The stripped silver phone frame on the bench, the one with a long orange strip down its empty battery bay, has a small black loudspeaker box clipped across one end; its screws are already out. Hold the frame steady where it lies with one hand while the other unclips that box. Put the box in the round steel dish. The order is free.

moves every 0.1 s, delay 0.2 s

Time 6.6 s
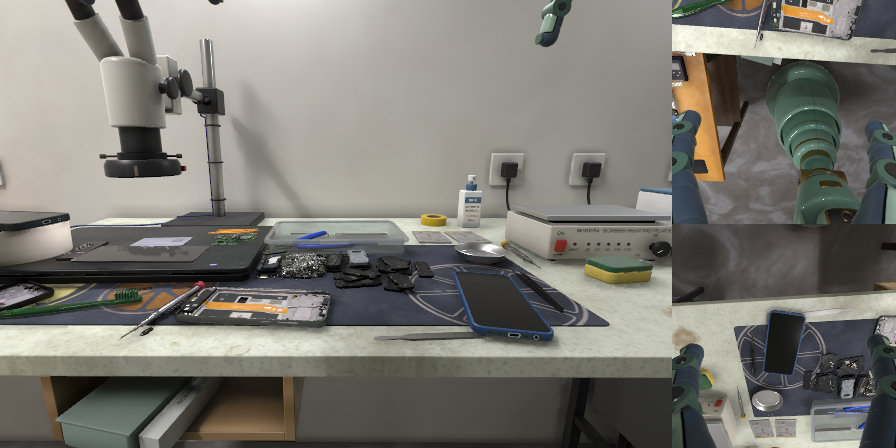C513 R547484303500600500400500500083t500451596i500549597e595448263 L467471321500600500600500499083t500550596i500451597e428440273

R500499499 L500499499
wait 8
R499500499t500501500i500499500 L499500499t500499500i500501500
R496501500501498500500t500509500i500488500 L499503499501500500500t500491499i500511497
R493503502501496501500t500512500 L499507501t500488496i500512496
R487506506502492502500t500511499i500490499 L499514504502501500500t500489493i500512492
R481509510503489503500t500508499i500490499 L498521506504501500500t500491492i500512490
R476511513504487504500t500506500i500489500 L497526507505501500500t500487492i500511492
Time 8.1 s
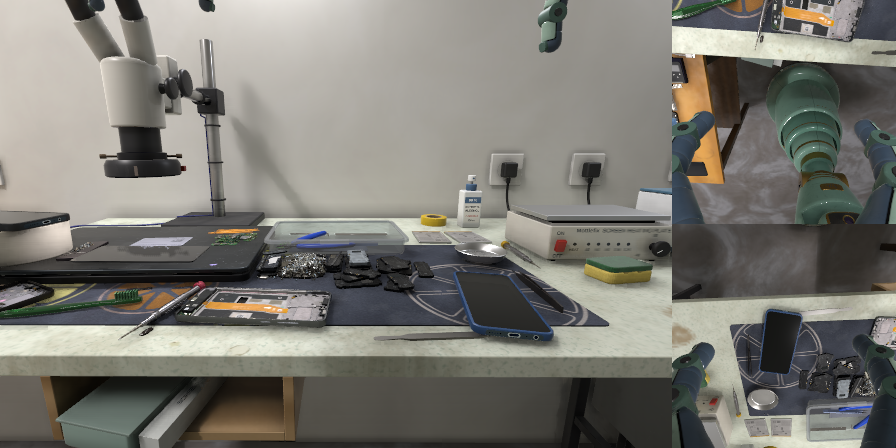C513 R545485304499600501400499496066t500461597i500538597e594448265 L467474322500600501600500499066t500539594i500462594e427441274

R473513514505484504500t500505500i500495500 L497530508505501501500t500489494i500510495
R472514514505483504500t500505500i500495500 L497531508506502501500i500510498
R472515514504484504500t500506500 L498531507506502500500t500490498i500511499
R473515514505484504500t500504500i500486498 L498531507505501500500t500489499i500504499e498509505
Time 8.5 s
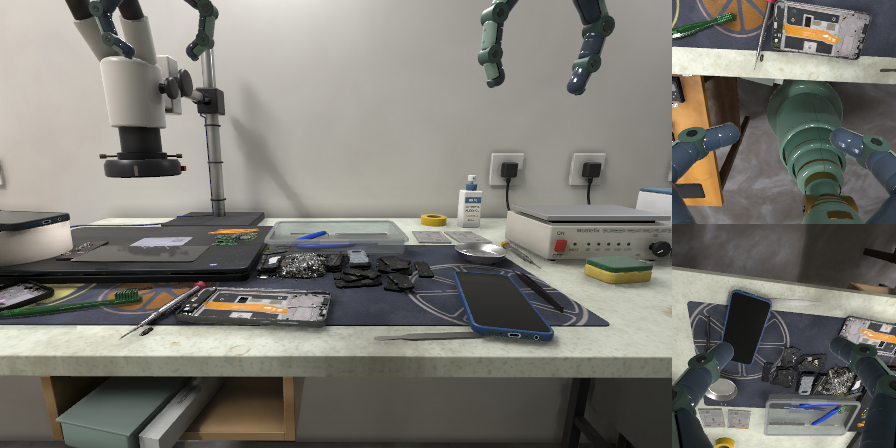C513 R534491310493600506404494474049t500469596i500529597e588449273 L466486326499600508600501497038t500525585i500476585e424446275

R473516514505484504500t500500501i500498500 L497531507505501501500t500484496i500510495
R474516513505484504500t500505499i500494499 L498531507506501501500t500499500i500505500
R474516513505483504500t500501500i500505501 L498531507506501500500t500503501
R474517514504484505500t500501500 L498531506505502500500t500503502i500501502
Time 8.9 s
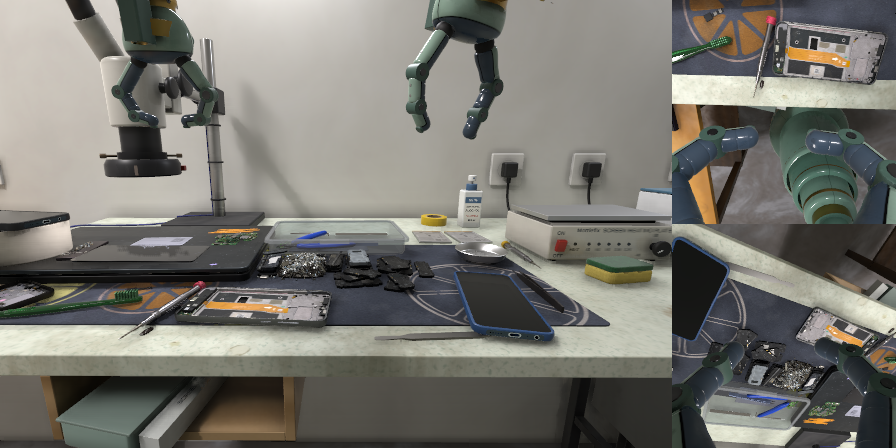C513 R522498317485598510414492450038t500472597i500521596e581453281 L465501330498599517600502495014t500511582i500486583e422451277

R474518514504484505500 L498532506505502501500t500498501
R475518513505484504500e481512516 L498532505506501501500t500494497i500510495e498522509
R475519512505484504500 L499531505506501500500t500499500i500501500e497522508
R475520512505484504500 L498531504506501500500t500500501i500498501e499519507
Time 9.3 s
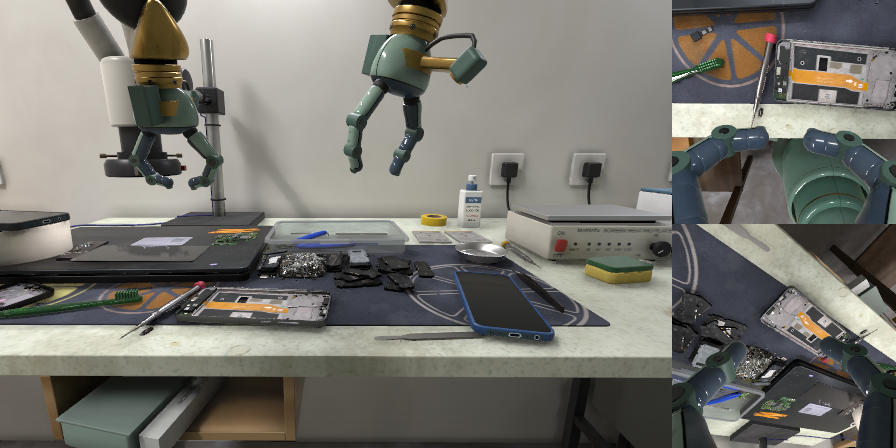C513 R510506324475596511430490430040t500474597i500525597e574458288 L464515333498597524600504493014t500513584i500488584e421458280

R477521512505484504500 L499532503505501501500e499522507
R478522512505484504500 L500530502504501501500e500522507
R478524511505484504500 L500527502503501500500e501518506
R480525509504484505500 L500522501502501500500e504511506
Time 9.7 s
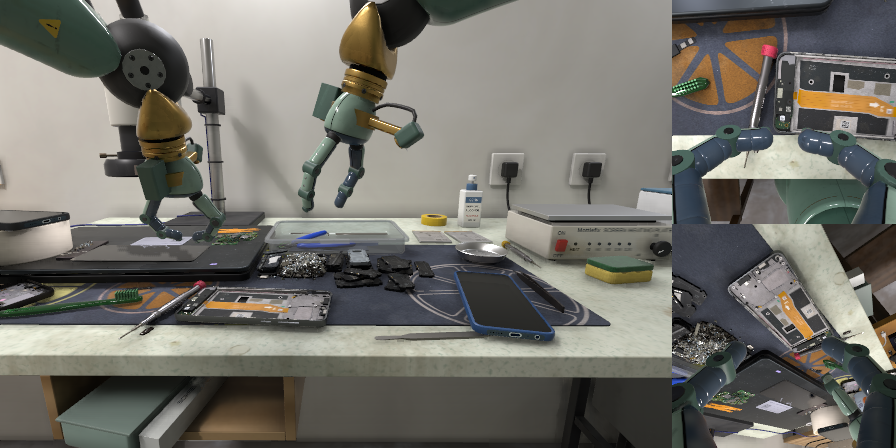C513 R500514329468594511447492416040t500474597i500525597e568464292 L464528335498595532600505492012t500512584i500489584e420465282

R482526508504484504500 L500517499e505509506
R485526507505485504500 L500511499
R488525505504486504500 L500505499
R493522503503489503500 L501502499
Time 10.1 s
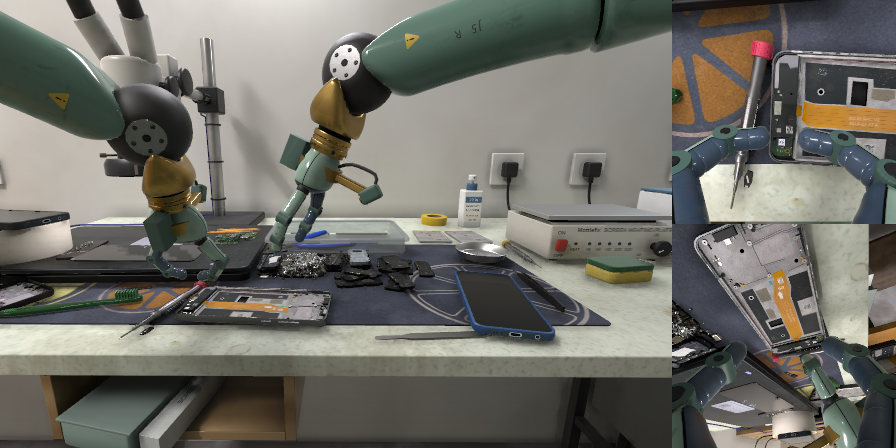C513 R490527334459591508473496404040t500474597i500525597e559477297 L464539336498594534599505491013t500512585i500488584e421471284

R496517501503491502500
R498511500502494501500
R499507499501497501500
hold
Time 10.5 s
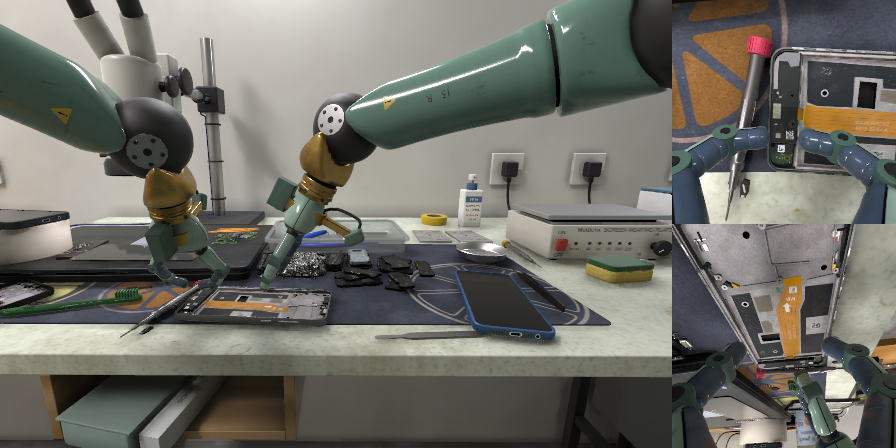C513 R487536336454589504489499401040t500474597i500525597e556484298 L464540336498594534599505491013t500512585i500488584e421471285

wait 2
L500499499
R501499498
R501498497
hold
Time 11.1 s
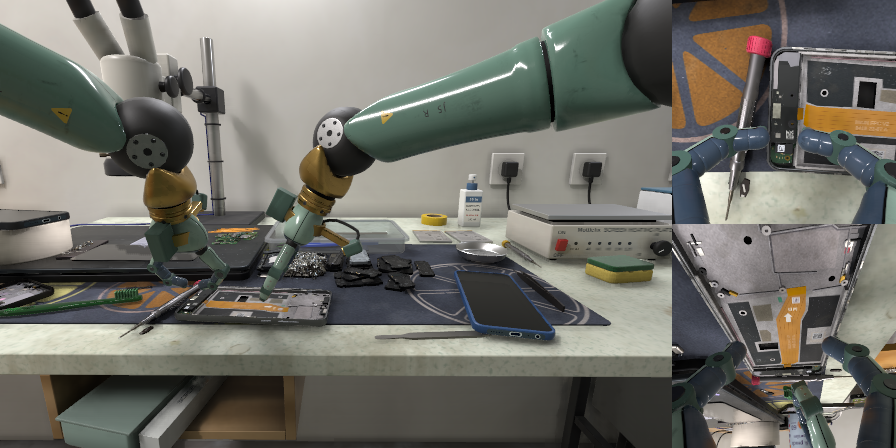C513 R486538336453588504491500400040t500474597i500525597e556485298 L463540336498594534599505491013t500512585i500488584e421471285

hold
R501499499
hold
R501500499
R503504499 L502503499
R504507499 L504506499
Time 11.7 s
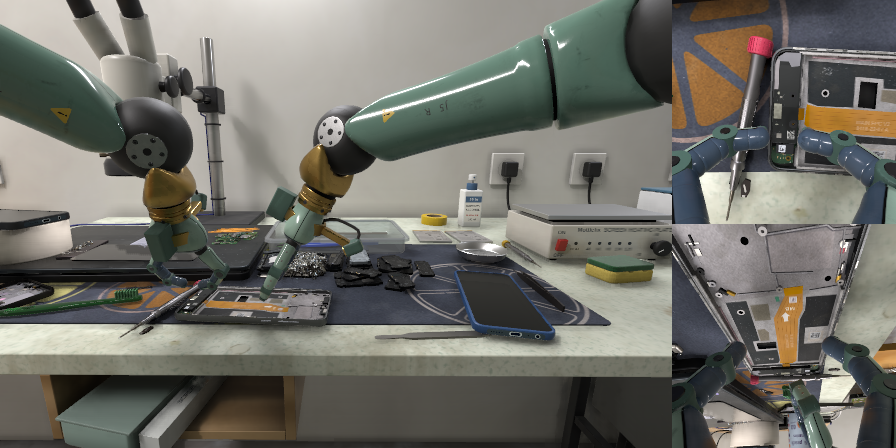C513 R486537335453588504491500400040t500474597i500525597e557484298 L463540336498594534599505491013t500512585i500488584e421471285

R503508499 L504507499
R502507499 L502506499
R501506498 L500505499
R500505498 L500504499
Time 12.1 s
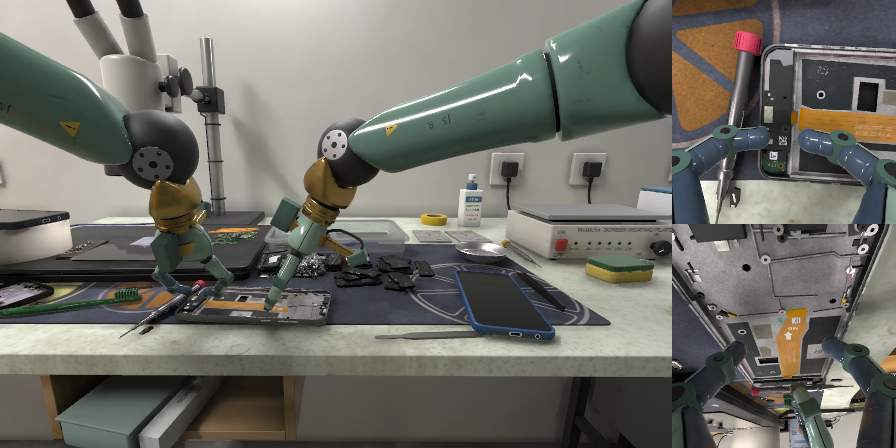C513 R487541336453588504491500400040t500474597i500525597e557486297 L464543337498594534599505491013t500512585i500488584e422473286

L500502499
R501502499 L500501499
Li500500501
hold
hold
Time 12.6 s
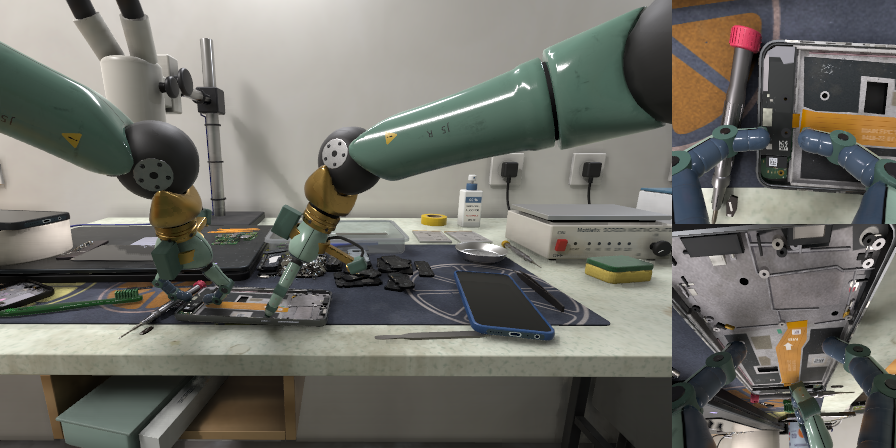C513 R487542336453588504491500400040t500474596i500526597e557487297 L464544337498594534599505491012t500512585i500489584e422474286

R500503499 L499498498500500503500i500499502
R500504499t500499500 L498495497501500506500
hold
hold
hold
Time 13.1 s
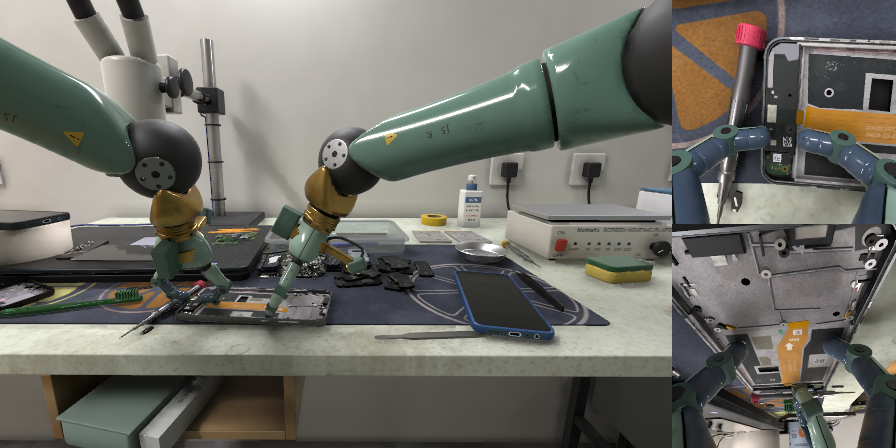C513 R487542336453588504491500400040t500475596i500526596e557487298 L464543336494593535599510491013t500512585i500488585e423473286

Ri500499501 Li500500499
hold
L501499498
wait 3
R501504498t500498500 L498500499
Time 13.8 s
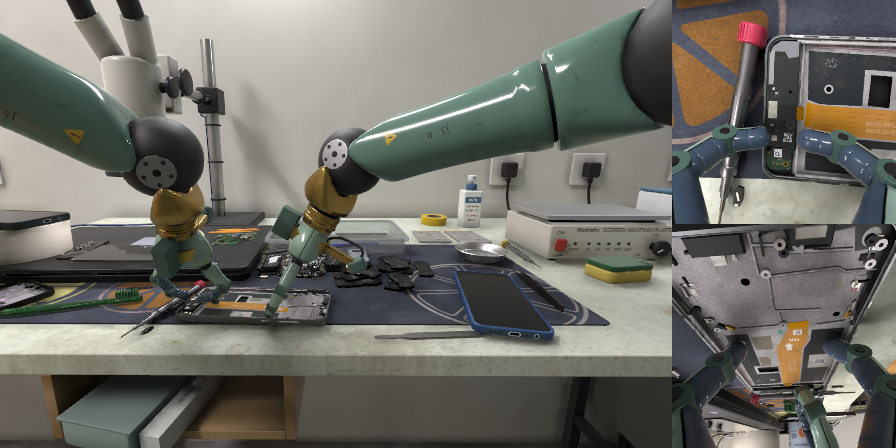C513 R487542336453588504491500400040t500475596i500526596e556487298 L464543336493593535599510491013t500512585i500488585e423473287

R502504498t500498501 L497502499
L497502499
R503504499i500499502 L497500500
L496499500
L496499500t500498499
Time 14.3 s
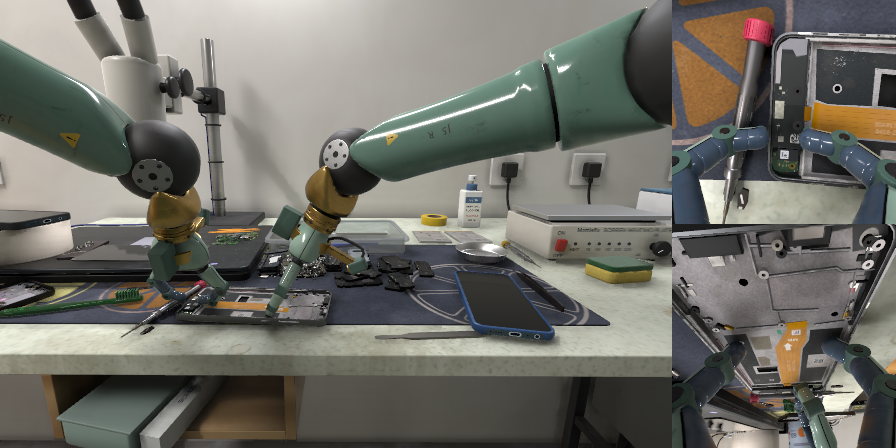C513 R488542336453588504491500400040t500474597i500525597e557487298 L463544336494593535599510491014t500514585i500488585e422473286

L497499500t500496498
Rt500499500 L498499500t500495498
L498498500t500493497
L498497500
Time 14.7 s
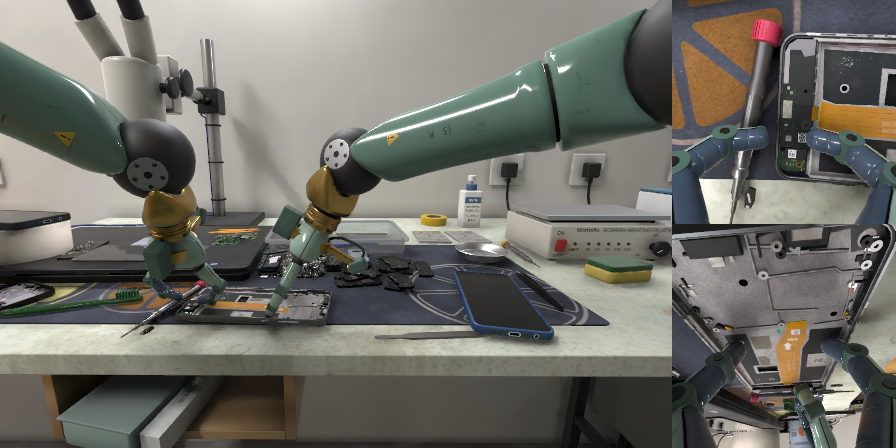C513 R488542336453588504490499400040t500474597i500525597e557488298 L462544336494593535599510491017t500517586i500488585e422473286

R502505499501499499500i500500501 L499497500t500491496
Ri500501500 L499497500
L499497499t500490495
L499497499
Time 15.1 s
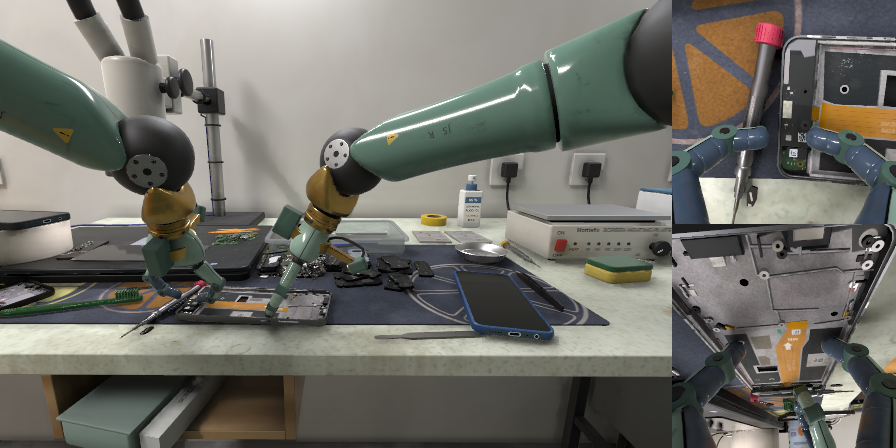C513 R487542336452588504491500400041t500474597i500525597e557488298 L462543336494593535599510491017t500516586i500488585e422472286

Lt500490494
hold
Rt500499500 Lt500500501
Lt500505503
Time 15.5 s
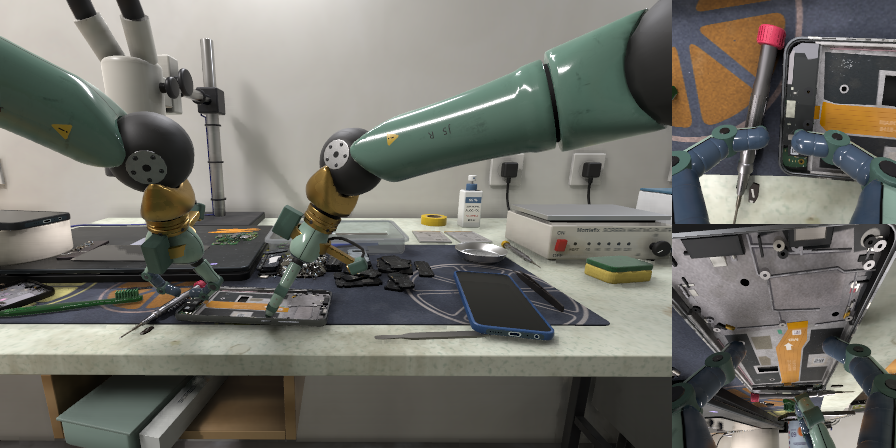C513 R487542336453588504491500400041t500474597i500526597e557488298 L461542336494593535599510491007t500506581i500488585e421472285

Ri500500501
Lt500504501
Lt500502501
L502499500
